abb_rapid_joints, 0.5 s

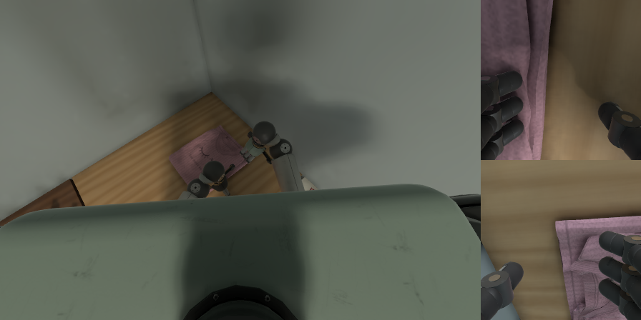R joints -4 -5 -11 113 -33 -99 -82, 449 -91 113, 20 5 -98, -57 82 -8, 64, tips 0 -42 145, 23 40 146, 0 40 146, -23 40 146. L joints -14 10 -31 113 -10 -94 79, 315 79 26, 3 2 -100, -80 -60 -3, 64, tips 0 41 145, 23 -40 147, 0 -40 147, -23 -40 146. Torso joints 864. Base. Head -4 66. Camera 112 -4 787, 41 -3 -91, -7 -100 0
T_ROB_R: MoveAbsJ [-4.1,-4.7,-11.3,112.6,-33.4,-98.6,-82.1], vmax, fine, tool0;
T_ROB_R: g_MoveTo 63.8;
T_ROB_R: Set_thumb [0.0,-41.6,144.8];
T_ROB_R: Set_index [23.0,39.8,146.4];
T_ROB_R: Set_middle [0.0,39.9,146.2];
T_ROB_R: Set_ring [-23.0,40.3,146.2];
T_ROB_L: MoveAbsJ [-14.1,10.2,-31.5,112.5,-9.6,-94.3,79.1], vmax, fine, tool0;
T_ROB_L: g_MoveTo 63.9;
T_ROB_L: Set_thumb [0.0,41.5,144.8];
T_ROB_L: Set_index [23.0,-40.3,146.8];
T_ROB_L: Set_middle [0.0,-40.1,146.9];
T_ROB_L: Set_ring [-23.0,-39.7,146.0];
Set_torso [863.7];
Set_base [0.0,0.0,0.0];
Set_head [-4.0,66.0];

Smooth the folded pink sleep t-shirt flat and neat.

T_ROB_R: Set_thumb [0.0,-42.0,144.8];
T_ROB_R: Set_index [23.0,40.1,146.4];
T_ROB_R: Set_middle [0.0,40.3,146.2];
T_ROB_R: Set_ring [-23.0,40.4,146.2];
T_ROB_L: MoveAbsJ [-14.8,9.3,-30.4,116.4,-9.6,-98.2,77.7], vmax, fine, tool0;
T_ROB_L: g_MoveTo 83.9;
T_ROB_L: Set_thumb [0.0,52.2,144.8];
T_ROB_L: Set_index [23.0,-52.5,145.8];
T_ROB_L: Set_middle [0.0,-51.9,145.8];
T_ROB_L: Set_ring [-23.0,-52.8,146.3];
Set_base [-0.1,0.0,0.0];
Set_head [-4.2,65.9];
